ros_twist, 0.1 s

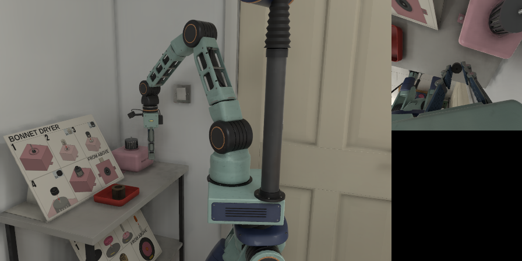R 349 -332 96, 1 -1 -100, 22 -98 1, 29. Base. Camera 87 1095 527, 5 -97 -22, -100 -5 0

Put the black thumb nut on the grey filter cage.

twist: {linear: {x: 0.025, y: -0.023, z: 0.165}, angular: {x: -0.02, y: -0.01, z: 0.68}}
gripper: {position: 0.020}
cmd_vel: {linear: {x: 0.000, y: 0.000}, angular: {z: 0.00}}
